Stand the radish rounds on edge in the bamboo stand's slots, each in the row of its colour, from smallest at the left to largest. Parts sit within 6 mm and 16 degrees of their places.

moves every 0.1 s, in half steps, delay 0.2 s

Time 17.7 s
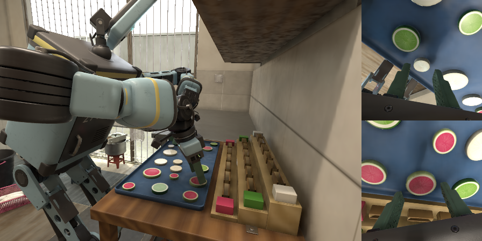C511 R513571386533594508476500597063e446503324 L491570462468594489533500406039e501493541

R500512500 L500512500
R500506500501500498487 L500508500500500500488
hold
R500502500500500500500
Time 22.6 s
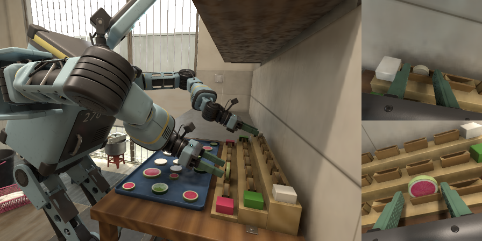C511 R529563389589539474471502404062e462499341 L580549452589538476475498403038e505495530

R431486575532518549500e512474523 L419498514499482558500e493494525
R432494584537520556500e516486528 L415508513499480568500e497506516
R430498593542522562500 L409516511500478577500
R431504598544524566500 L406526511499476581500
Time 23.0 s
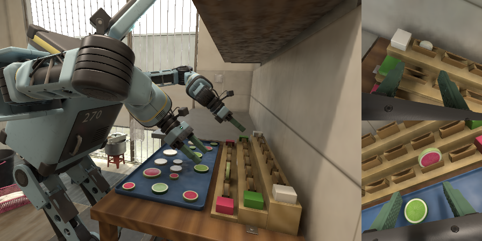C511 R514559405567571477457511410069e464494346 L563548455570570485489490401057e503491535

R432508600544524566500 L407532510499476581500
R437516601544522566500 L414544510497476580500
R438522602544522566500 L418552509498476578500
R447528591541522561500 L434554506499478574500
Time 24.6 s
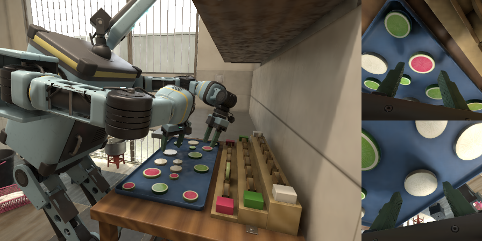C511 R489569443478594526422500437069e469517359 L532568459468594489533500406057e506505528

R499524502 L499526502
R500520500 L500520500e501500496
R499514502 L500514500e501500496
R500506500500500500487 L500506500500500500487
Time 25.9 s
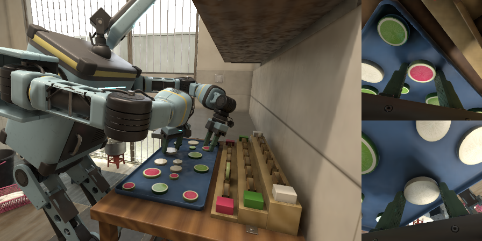C511 R489569443481595525423502436058e469515358 L531573459468594489533500406046e506507527

R559432424475488464500
R568442413473486460500
R571452409473486460500 L500500500
R574460405473486460500 L501488498499502494500
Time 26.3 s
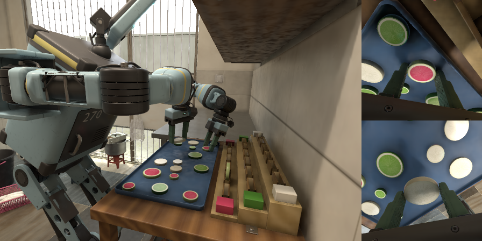C511 R500554429503600509430508429058e468500353 L531573459468594489533500406046e506507527

R577468405473484460500 L499470494499504489500
R577474405473484460500e473470460 L502450481500508474500
R575478404472486459500 L505438465501512460500
R578482404473486457500 L507438441503516446500e499436482
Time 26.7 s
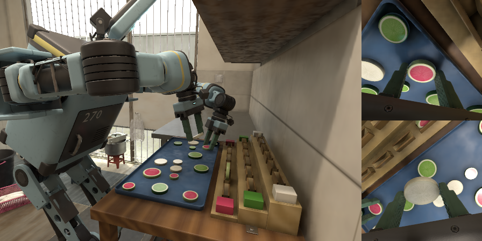C511 R517546409532594491442512420058e462492344 L531569458473596489531498405046e506503529

R578486404474486459500 L509448422503520436500
R579490402474486459500 L512460409503522430500
R581492403473486457500 L512468402501522426500
R580500405474486459500 L514482400501522426500
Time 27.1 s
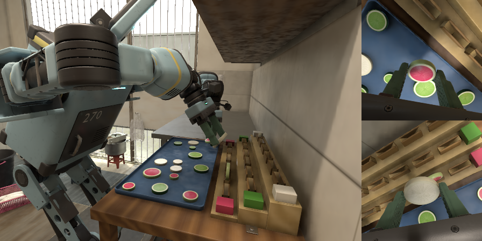C511 R533542388560577479454511412058e456492335 L533557444514599492516490402046e507491521

R580504408474486459500e476526470 L517490400501524426500
R572508417476486463500e484526479 L519500400502524424500
R561512434480488468500 L520506403501522426500
R542518457486492476500 L520514415500520433500
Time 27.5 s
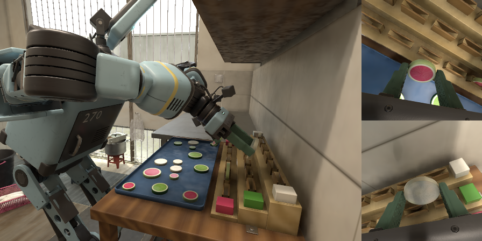C511 R550542368582551474466505406058e451497329 L536553423562578487493489401046e507487500

R527518476490494484500 L519518433501518442500
R515512491 L518520455501514454500
L515518479501508470500
R500500503501500498500 L509510492500504484500
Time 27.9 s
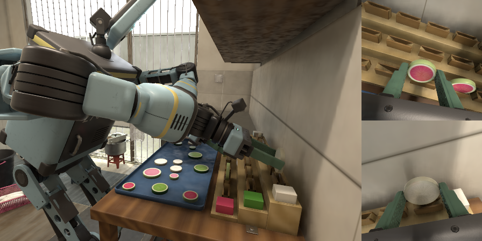C511 R558545359590535474473500404058e451503328 L540556406587543477476497403046e504495483

R499500502
hold
hold
hold
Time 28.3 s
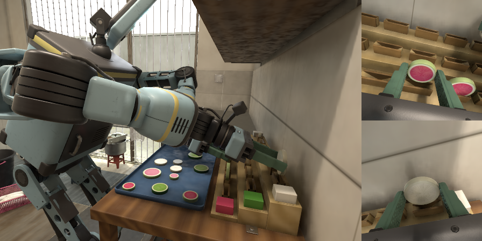C511 R559545359590534475473500404058e451503328 L541558404591534474473500404046e504497481

hold
R500508500 L500508500
R501516498 L500516500e498504493
R501526498 L498524499
R500528500 L498526499
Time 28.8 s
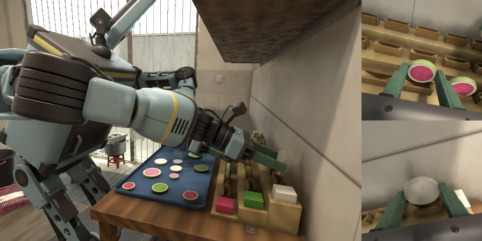C511 R559547359590535475473500404058e451504328 L541560404591534475473500404046e504498480

R500522500 L500522500
R500512500500500500510 L500514500500500500510
hold
R501504498 L500502500
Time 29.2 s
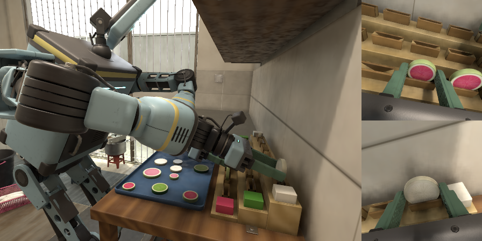C511 R559551359590534475473500404061e451507328 L541564404591534475473500404048e504500479

R501500498
R497498500 L499498502
R485492503 L483492502
R470482502 L465484502500500503500
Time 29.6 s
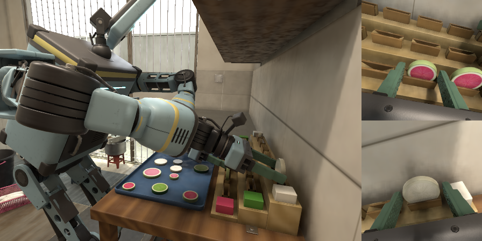C511 R559551359590535475473500404068e451507328 L541564404591534475473500404056e504501479

R448470494 L436478497499494517500
R428460481500500500522 L414476489498488534486
R416456460 L394480476497482552500e491484480
R413456445e413470442 L384486465497476564500e488496470
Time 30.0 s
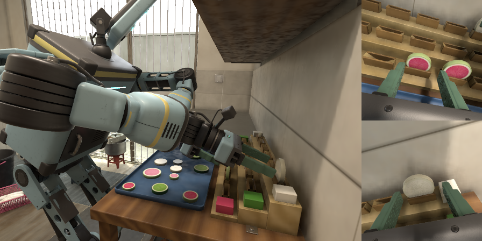C511 R548546358590535475473501404068e444504322 L528560403586545477477496403051e503497479

R416458432 L378492457496474574500e486512466
R421458426 L377498452495472579500e485528462
R423462420 L379504449494472580500e481538456
R425464421 L381510447494472580500
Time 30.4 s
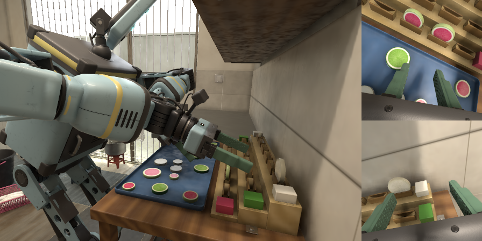C511 R531536344590534475473501404090e424498310 L503558395556582488500486401042e500499472

R435466432 L383516447494474577500
R444474445 L388524448495474576500
R460480460 L404528453496476569500
R473486476 L422530463495478560500
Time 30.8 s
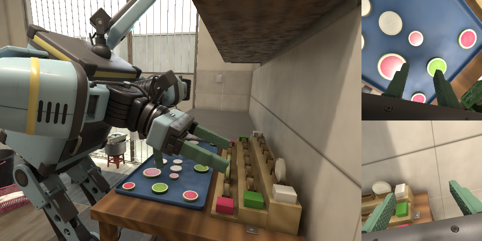C511 R516529329590535475473501404090e401499304 L478561383503600491527490404042e495511463

R488492490 L448528476495484545500
L469524485497490529500
L485514493499496514500
hold
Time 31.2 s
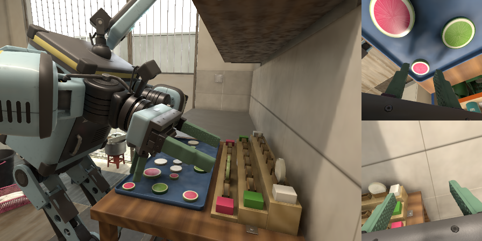C511 R512527326590535475473501404090e395500303 L466567377471595487541500409042e492523461

hold
hold
L498504499
L496508499
L496512499
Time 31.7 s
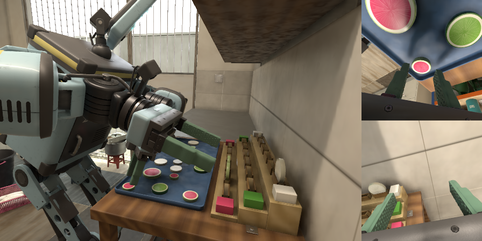C511 R512527326590535475473501404090e396500303 L465568377469594486541500409042e492524461

L499516502
L500520500
L500520500e500502500
L500514500
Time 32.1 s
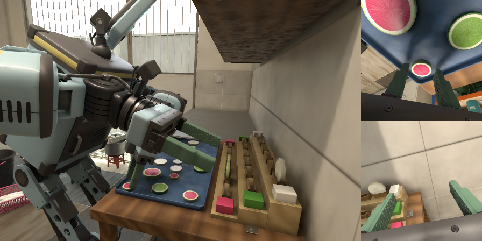C511 R512527326590535475473501404090e396500303 L465571377469594486541500409042e491526461

L500506500500500500491
L500502500
hold
hold
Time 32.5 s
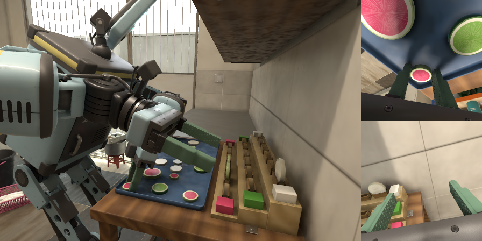C511 R512527326590535475473501404090e396500303 L464573377469594486541500409035e491526461

L502498501
L505482504500502497500
L512464510499502492500
L534448525501506480500
R500502503500500500461 L557442544503510471500
R496506517504504508500 L581446563504514460500
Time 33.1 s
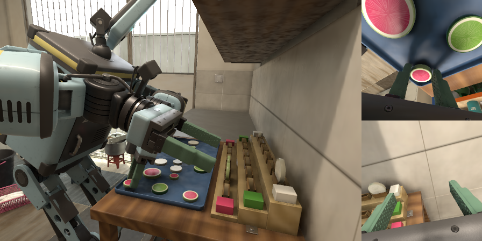C511 R512527326590535475473501404090e396500303 L466568378473595486540498408035e494522463

R494510536510506516500 L595458574503516451500
R490514564517510527500 L602468580504518447500e538438567
R483524584522512536500 L607476581506520445500e533442568
R478530603527514543500 L607482581506520445500e527452571
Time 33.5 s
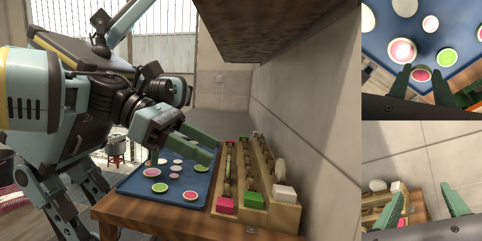C511 R511529331587543474470503405051e402497304 L484558392503599490528489405035e502509474

R477534610531516548500 L605488580504518447500e524460579
R477538618534518550500e607452546 L607492581504518444500
R477540618534518550500e602460552 L608496580504520444500
R477544615534518550500e595476554 L606500578504520447500
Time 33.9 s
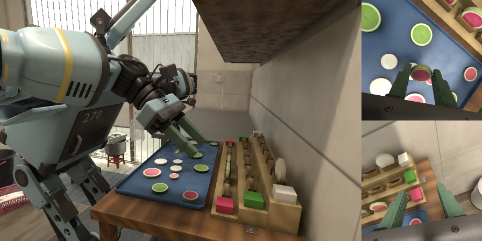C511 R507535353565573478457511410051e422487311 L507554410541591490509485401035e507500491

R476546612532518552500 L606502578503518446500
R477552610532518552500 L608506577503518446500
R479558609534518550500 L605510574504518447500
R479566602535518549500e566542546 L593512563503516451500
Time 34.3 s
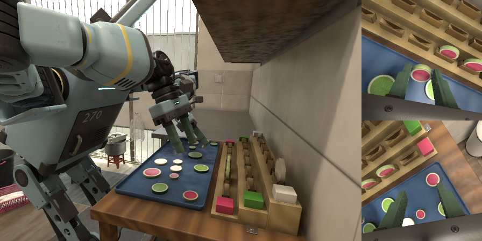C511 R502544378531595491441512420051e441485323 L530554427572567484489489401035e508498510

R480572595533516548500 L576516549502516456500
R485574576530514545500 L556516530502512466500
R489568555525514539500 L536516516502508478500
R494552533521510528500e519544518 L518508507
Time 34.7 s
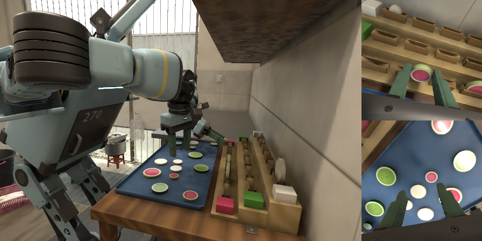C511 R498559399495599513428506431051e454496332 L548557440588540477475498403035e508502522

R497536516515506517500e510528510 L504502501498500496500
R498518506507504508500e503518503
L500500500500500500500
L500500500
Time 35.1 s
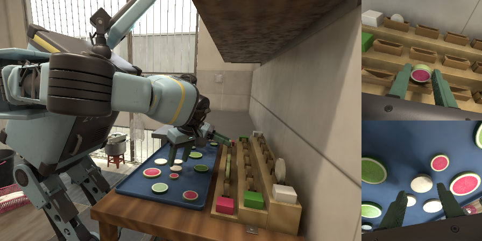C511 R496569406478594527423500437051e457504335 L551559441591534475473500404035e507504522

hold
hold
hold
R500512500 L500506500
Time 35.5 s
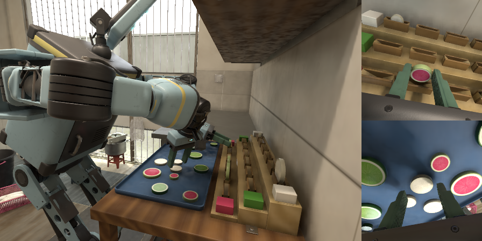C511 R496569406478594527422500437051e457504335 L551559441591534475473500404035e507504523

R499520502 L500514500
R497524500 L500524500
R500520500 L500526500
R501514498 L500520500
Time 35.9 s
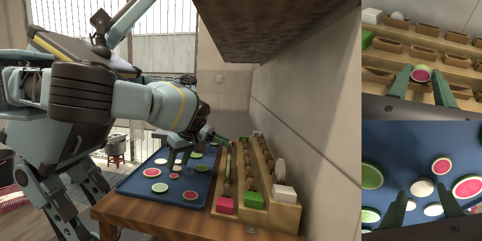C511 R496572406479594527422500437051e457506335 L552562441591534475473500404035e508506522

R500506500500500500488 L500510500500500500509
L500504500
hold
hold
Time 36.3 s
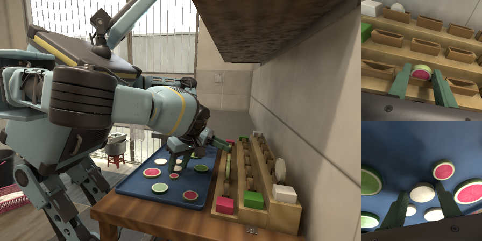C511 R496574406478594527422500437041e457507335 L552565441590534475473500404044e508508522

R500498500 L497500500
R503484500497498497500 L487494503
R507464501493496492500 L474486510500500503500e499484507
R520440504488494483500e507450511 L454480522500496516500
R536422506481490472500e509436518 L438478532499490533507
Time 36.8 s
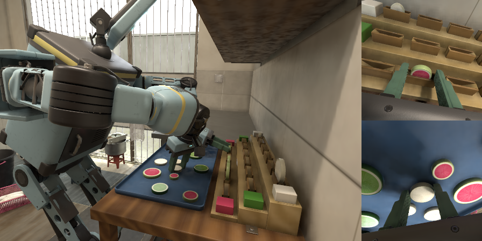C511 R497572406480595525423500436040e457505335 L550564441590534475473500404044e508507522

R565418509475486461500e516428534 L426478540498482553500
R586426511468484454500 L417484549500478567500
R602436513466482450500 L415490554499478574500
R611450515466480447500e524448566 L412498558498476578500
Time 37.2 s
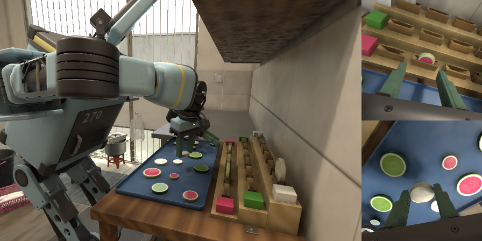C511 R507556407501599510429508430040e461490342 L536559448579558482483492402051e505498530

R617462515464480445500 L414502559499474581500
R618470513464482445500 L414506559499476581500
R621478513464482445500 L417514559499476581500
R624486513466482447500e523502567 L421522557498476578500e472518554
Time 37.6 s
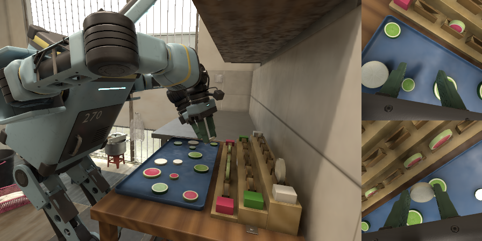C511 R531546410539591488444513418040e466482357 L518559460538592491506487401051e500495543

R625494511466480447500e524514569 L433528548498478573500e478524544
R622500511464480445500 L446530538498480563500
R606510509468482451500 L464528525498486547500
R586514505473486457500 L480522515499492530500
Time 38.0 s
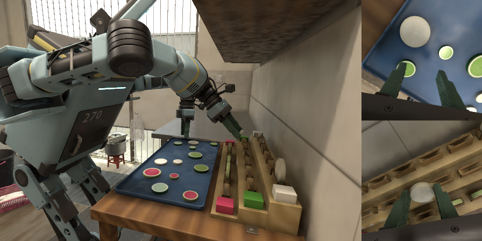C511 R557543413572564475461509408040e471485371 L502564471486599490527494404051e496500552

R560516502480488468500 L492512507500496516500
R536518501486492479500
R517514498
R504508498500498497500
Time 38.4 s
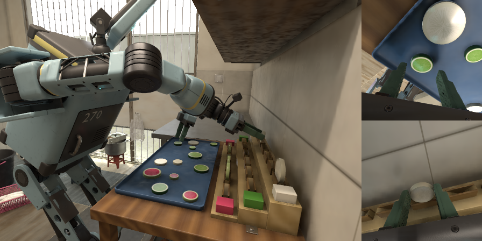C511 R573546414589537474472501404040e474494379 L498568474468594488533500406051e495503554

hold
hold
R500500500
hold
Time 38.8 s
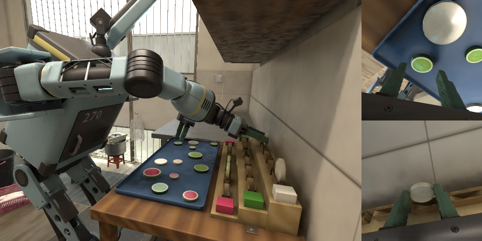C511 R574547414590535475473500404040e474495379 L498568474468594488533500406051e495503554

R500504500 L500508500
R500510500 L497518500
R498520499 L497524500
R500526500 L500522500
R500524500 L500516500
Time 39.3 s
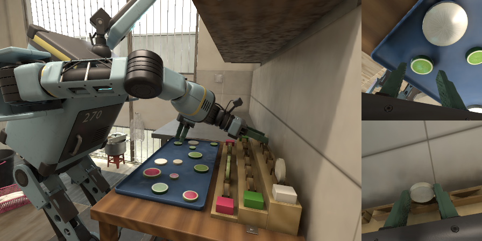C511 R574548414590535475473500404040e474497379 L498570474468594489533500406051e495505553

R500516500e503522497 L500510500
R500508500500500500510e501518493 L500504500500500500488
Re499510494 L500502500
hold
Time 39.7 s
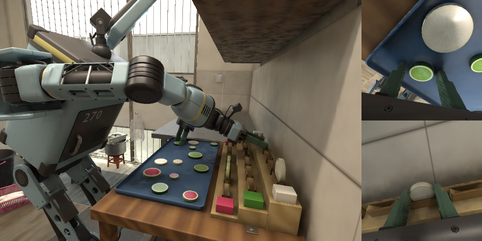C511 R574553414590535475473500404040e475501379 L498573474468594488533500406051e495506553

hold
hold
hold
hold
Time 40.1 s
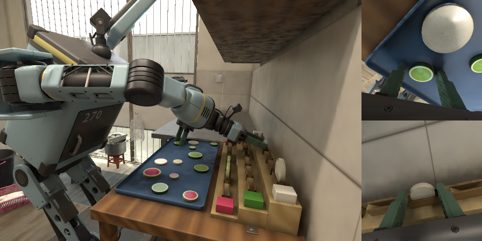C511 R574552414590535475473500404050e474501379 L498573474468594488533499406049e495506553

hold
R491498498 L501492498501500498500
R477492500 L504474498502502494500
R454486493507506503500 L513452487500504484500e503468493
R431482483518516509500 L527434473500508472500e508452483
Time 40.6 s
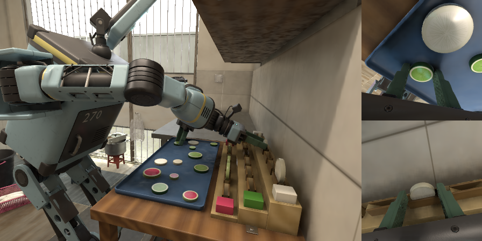C511 R573552414590535475473500404050e474500377 L498572474469594489533500406040e495505553

R414486466533528519500 L546428455501512460500
R402492449550540527500 L569432437503516448500
R399506437558548534500 L582448425503518443500
R402508431562550535500e466494408 L588456417502520437500e527462422
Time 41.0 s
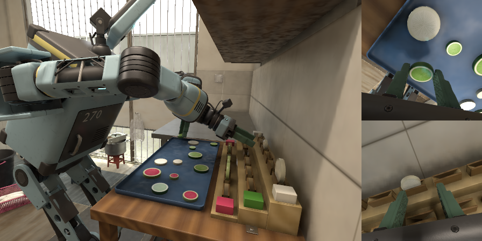C511 R558549409582548469459514410050e471493364 L506558467491599491526494404040e499495546

R404516428564550536500e458502402 L591468417500520436500e523464421
R408520426564550536500 L591476417500520436500
R411524425564550536500 L592482415500520436500
R412530424564552536500 L592490415500520436500
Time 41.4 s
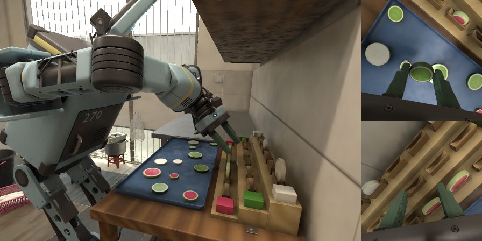C511 R537551394555579473425533442050e462494344 L524550450534594491507488401040e504488529

R414536422564552536500 L595498415502520434500
R416542422564550536500e411540410 L595504415502520434500e510520421
R426546430562548535500 L589510422501518439500
R440546444554544531500 L578514435500518443500
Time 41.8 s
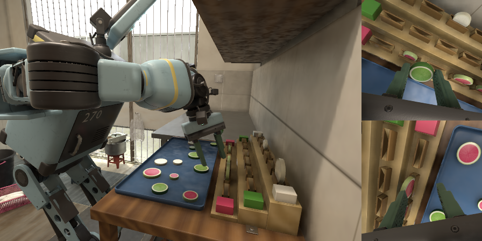C511 R519558378527596499404526489050e446502323 L544548432571569485488491401040e507490513

R456542462542534524500 L559520453500514456500
R474534479530522517500 L540520473500510469500
R486522489517514511500 L523516488499506482500
hold
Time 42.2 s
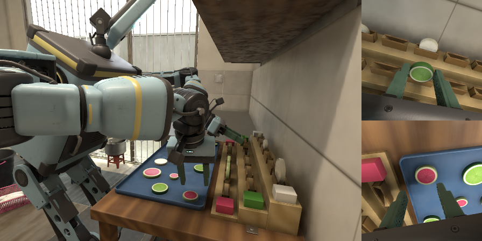C511 R507567367511595529403504523050e433510314 L559550419589539476475498403040e508498502

hold
R500500500
hold
hold
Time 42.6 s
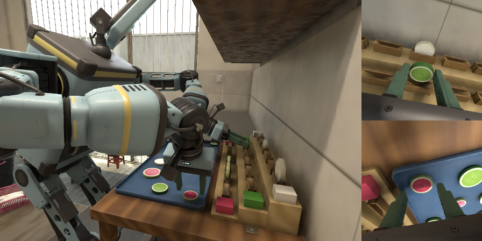C511 R506569366509594533404500528050e432511314 L561552418590534475473500404040e508499502

R500512500 L500508500
R497522500 L498514499
R497526500 L498522499
R500520500501500498500 L500526500
R500514500 L499522502
